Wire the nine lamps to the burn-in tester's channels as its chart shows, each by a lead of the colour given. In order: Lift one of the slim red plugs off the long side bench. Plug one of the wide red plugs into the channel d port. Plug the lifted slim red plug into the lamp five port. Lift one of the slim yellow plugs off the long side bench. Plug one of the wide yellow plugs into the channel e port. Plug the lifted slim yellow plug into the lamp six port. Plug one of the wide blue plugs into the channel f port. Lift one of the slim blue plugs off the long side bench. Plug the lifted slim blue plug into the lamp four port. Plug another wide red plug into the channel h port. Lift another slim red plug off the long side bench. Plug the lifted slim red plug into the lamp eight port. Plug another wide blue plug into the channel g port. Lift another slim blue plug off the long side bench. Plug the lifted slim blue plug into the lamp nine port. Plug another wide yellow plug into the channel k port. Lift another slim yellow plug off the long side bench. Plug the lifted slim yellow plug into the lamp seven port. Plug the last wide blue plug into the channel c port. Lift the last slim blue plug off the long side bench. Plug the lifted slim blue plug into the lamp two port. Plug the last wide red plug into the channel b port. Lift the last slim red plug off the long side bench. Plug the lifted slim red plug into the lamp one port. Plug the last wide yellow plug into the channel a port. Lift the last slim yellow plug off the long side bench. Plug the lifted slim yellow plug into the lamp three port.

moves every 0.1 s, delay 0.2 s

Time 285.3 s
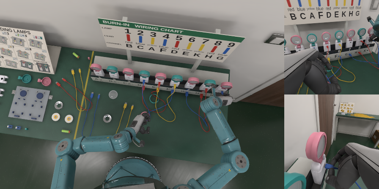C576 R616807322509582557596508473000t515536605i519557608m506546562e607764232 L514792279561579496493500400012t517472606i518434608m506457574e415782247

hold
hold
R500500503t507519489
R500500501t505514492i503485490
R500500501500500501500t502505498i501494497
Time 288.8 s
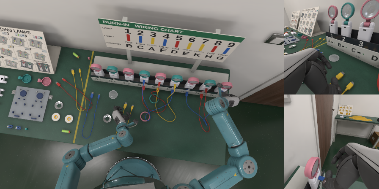C576 R615785316508582557596509473012t517528606i518566608m506544574e611756228 L478828305531580551585500448016t517475606i517431608m506456574e421798234

L499506500
hold
hold
hold
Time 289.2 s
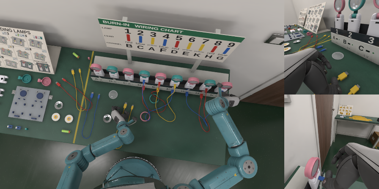C576 R615785316508582557596509473012t517528606i518566608m506544574e611756228 L476833306529580553588500453016t517475606i517431608m506456574e422799233

L501504502
L503508505e504497503
L505513508500499500500e509497504
L506517511
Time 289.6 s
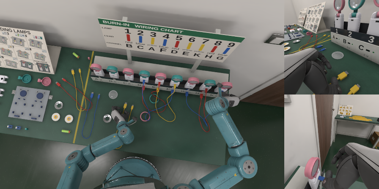C576 R615785316508582557596509473012t517528606i518566608m506544574e611755228 L477834307529580553588500453016t517475606i517431608m506456574e422799233

L507516510
L505512508e509495505
R500500500 L503508505e504494507
L501506503e501495506
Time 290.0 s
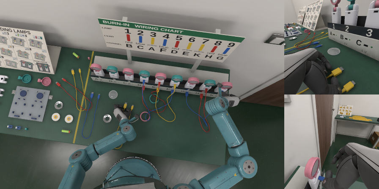C576 R615785316508582557596509473012t517528606i518566608m506544574e611755228 L479840311528580554589500453016t517475606i518431608m506456574e427797235

Li499500500
Lt500496501i500504501
hold
Li500504501
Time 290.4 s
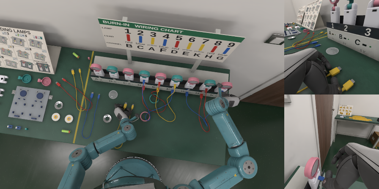C576 R615785316508582557596509473012t517528606i518566608m506544574e611756228 L479841311528579554588500453015t517475606i517432607m506456574e427796236

Lt500496500i500505500
hold
Li500505500
Lt499497500i500504501
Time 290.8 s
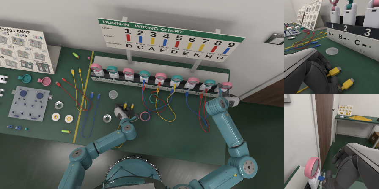C576 R615785316508582557596509473012t517528606i518566608m506544574e611756228 L480841312528579554588500453010t518472606i518437607m506456574e427796236

Lt499497500i500504501
Lt499496500i500504501
Lt499499500i500500501
Lt499498499i500502499m500500499
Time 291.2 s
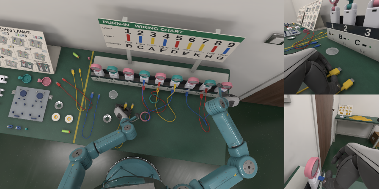C576 R615785316508582557596509473012t517528606i518566608m506544574e611756228 L479841312528579554589500454006t518469606i518440607m506456574e427796236

Lt500496498i501504498m500500497
L500504499
L500501499m500500497
L500495499i500504499m500500497
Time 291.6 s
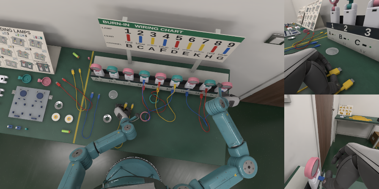C576 R615785316508582557596509473012t517528606i518566608m506544574e611756228 L479841312528579554589500453004t519468606i519440607m507456571e427796236

L500485500
L500479500t499499500i500503499m500500497
L500481500t499500500m500500497
L500487500m500500499
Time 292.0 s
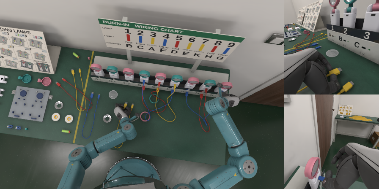C576 R615785316508582557596509473012t517528606i518566608m506544574e611756228 L479835311528580553588500453004t518467606i518440608m507456568e426795237

L500493500
L500498500
hold
hold
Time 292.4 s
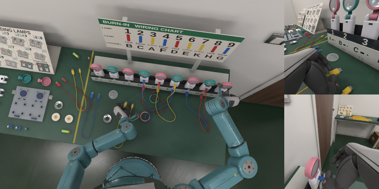C576 R615785316508582557596509473012t517528606i518566608m506544574e611755228 L479832311528580553588500453005t518468606i518440608m507456567e426794238

R492502498500498500500 L497496503500503500500t500499499
R483505496501496499500 L491490508500507500500e482494506
R468510492501493499500 L483482515500514500500e466489508
R454515488500490499500 L477476521500520499500m500500499e454484508
R444518486500488499500 L473471524501523499500t500498499
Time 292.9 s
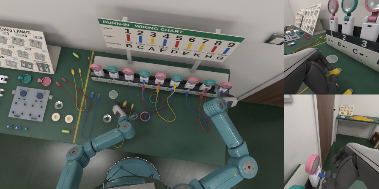C576 R610786315507581558597509477012t517528606i518566608m506544574e612756227 L477829314532580551585500447004t518468606i518440608m507456567e418792240

R440520485501487498500e494513506 L474471523501522499500i501504498m500499498
R439520485501487498500 L481478517501517499500t501497499i501505498m500499498
R439519485501487499500 L488486511500511499500t501496498m500499498
R439520484501486499500 L494493505500505500500t500499499i500503499
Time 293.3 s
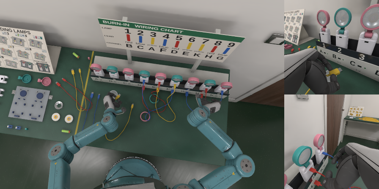C576 R586794309499580560600506495012t517528606i518566608m506544574e609762230 L467818323547579540565500424004t518467606i518440608m507456565e400784242

R439520485501486499500
R438520485501487499500e474528517 Lm500500501
R438520485501487499500e471527518
R439519485501486499500e468527516
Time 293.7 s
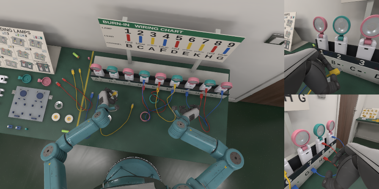C576 R563801303489579560599504512012t517528606i518566608m506544574e603771234 L465815325550579536559500419005t518467606i518440608m507455564e398783242

R440519485500487499500e467520519
R445517487500488499500e471498530
R452515489501489499500e474482537
R464512491501492499500e477482530
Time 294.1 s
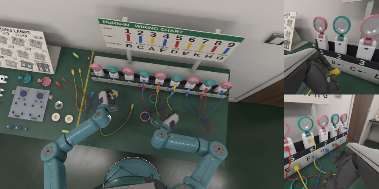C576 R536810297479579558595502531012t517528606i518566608m506544574e589782242 L465815325550579536559500419005t518467606i518440608m507455565e398783242

R475508493500494499500e482490519
R486504496e490495510
hold
R499501500
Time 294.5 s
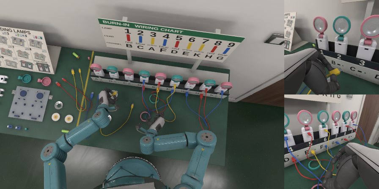C576 R518815293474578556590499544012t517528606i518566608m506544574e578776255 L465815325550579537559500419005t518467606i518440608m507455565e398783242

hold
hold
B500504498
B498513492
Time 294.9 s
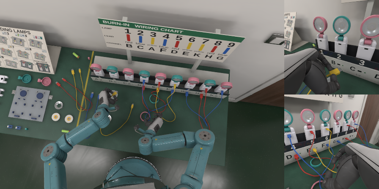C576 R518815293473579556590500544012t517528606i518566608m506544574e578776256 L465815325550579536559500419005t518467606i518440608m507455565e398783242

B496526485
B495538478
B495548472
B494555468
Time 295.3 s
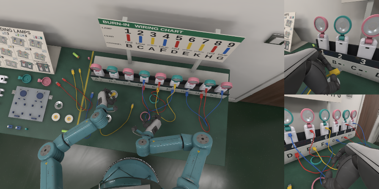C576 R513815289476579557592500540012t517528606i518566608m506544574e571776249 L462815323551579534556500417005t518467606i518440608m507455565e391783243

B493560465
B493561464
B494559465
B494554468
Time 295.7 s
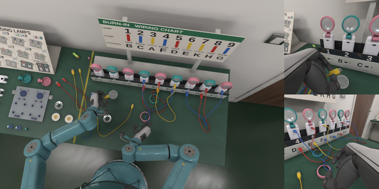C576 R499815280482579559595500530012t517528606i518566608m506544574e553776234 L451815319554579529547500412005t518467606i518440608m507455565e373783248

B495547473
B496537478
B497526484
B498514492
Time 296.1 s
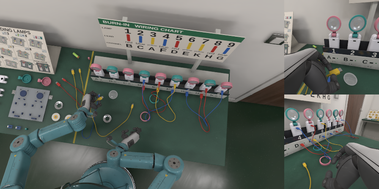C576 R487815275487579560598499522012t517528606i518566608m506544574e540776226 L443815318557579524539500408005t518467606i518440608m507455565e361783252

hold
hold
hold
hold
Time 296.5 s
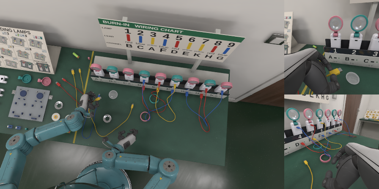C576 R485815273488579560598500520012t517528606i518566608m506544574e534776222 L442815317557579523537500407005t518467606i518440608m507455565e356783254

hold
hold
hold
R501501508500502500500e497505499 L498502494500501500500
R502503517500504500500e493508500 L495504486500502500500i501504498m500501501
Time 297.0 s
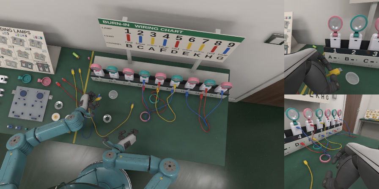C576 R485815273488579560598500520012t517528606i518566608m506544574e534776222 L442815317557579523537500407005t518467606i518440608m507455565e356783254

R503507532499506500500 L491508475500504500500
R505509546499509500500 L488511465500505500500
R506510554500512500500 L486514457500506500500
R506512554500514500500e469499523 L485514454500507500500i501505497m500500499e470508482
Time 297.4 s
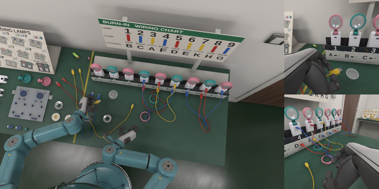C576 R486817284492579560599500513012t517528606i518566608m506544574e529778225 L439817309558579521533500406004t518467606i518440608m507456566e349786250

R505515546499516500500 L485514456500507500500t500498499m500499498e471505483
R503518534499518500500 L487513460499507500500t500497499i501506497e475504483
R501521520499517500500 L491509470499505500500m500499498e482503486
R500522509500514500500 L494505481500503500500e489501492
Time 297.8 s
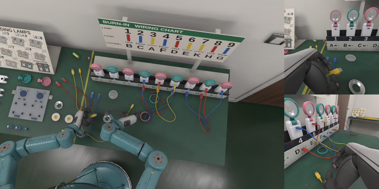C576 R489823304506580559600500491012t517528606i518566608m506544574e514779234 L433823290560579516524501403004t518467606i519440608m507455564e337789242

R500518503500508500500 L497503492i501505497e495500496
R500512501 L500502498499501500500t500499499i501503498
L501500500m500501501
Li500503498m500501502
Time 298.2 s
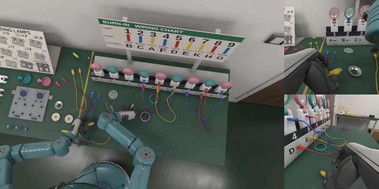C576 R489831308515581557597500474012t517528606i518566608m506544574e505781236 L430825283560579513520501402005t518468606i519441608m507455563e334789240

R500500500
hold
hold
hold
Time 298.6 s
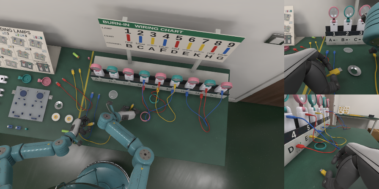C576 R490832308515581557597500475012t517528606i518566608m506544574e505781236 L431825283560579512520500402004t518468606i518440608m507456565e334789240

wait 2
R501500501
hold
R500500500
hold
R500500500500501500500 L501497501
R499500500500503500500 L503490502
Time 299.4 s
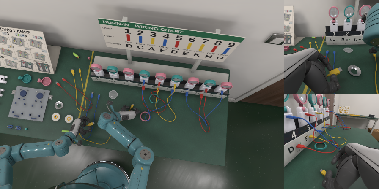C576 R490832308515581557597500475012t517528606i518566608m506544574e505781236 L431825283560579512520500402004t518468606i518440608m507456565e334789240

R498500500500506500500 L506480503
R498500500500509500500 L508469505
R498500500500509500500 L508467505
R498500500500506500500 L507475504
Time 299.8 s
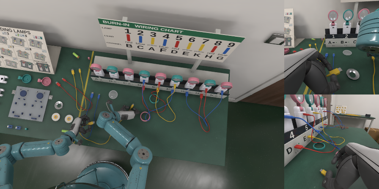C576 R489832308520581555594500467012t517528606i518566608m506544574e501781237 L433817285560579512520500402004t518468606i518440608m507456565e337787243

R499500500500504500500 L505485502e505493509
hold
hold
hold
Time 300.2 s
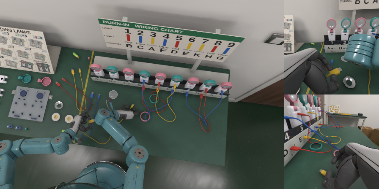C576 R489833308523581554592500460012t517528606i518566608m506544574e498781238 L435810286560579512520500402004t518468606i518440608m507456565e339785246

hold
R501503502
R502508505500501500500
R503514509500502500500
R504517511500503500500
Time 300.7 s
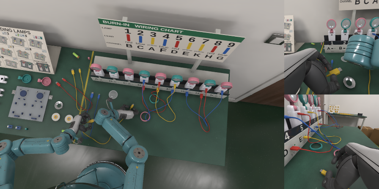C576 R489834309524581554592500460012t517528606i518566608m506544574e496781238 L435810286560579512520500402004t518468606i518440608m507456565e339784247

R504516510500503500500
R504512508
R502508506
R501505503
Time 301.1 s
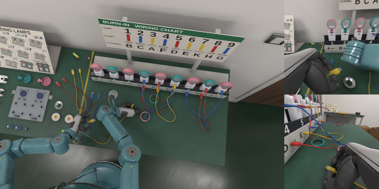C576 R491840313526581553590499456012t518528606i518566608m506544574e487781239 L435810286560579512520500402004t518468606i518440608m507456565e339784247

L500500501
Rt500504501i500496501
hold
Ri500496501
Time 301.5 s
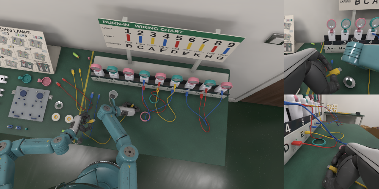C576 R491841314526581553590500456011t518529606i518565607m506544574e486780239 L435810285560579512520500402004t518468606i518440608m507456565e339784246

Rt499503500i500495500
hold
Rt499502500i500495500
Rt499502500i500496500
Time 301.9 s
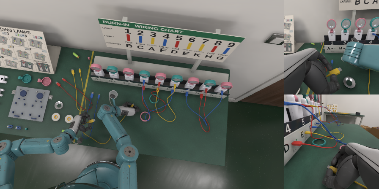C576 R492841314526581553590500456005t518533606i518560607m506544574e486780240 L435810286560579512520500402004t518468606i518440608m507456565e339784247

Rt499503500i500496500
Rt499499500i500499500
Rt499501499i500498499m500500499
Rt500502499m500500497
Rt500503499i501497499m500500497
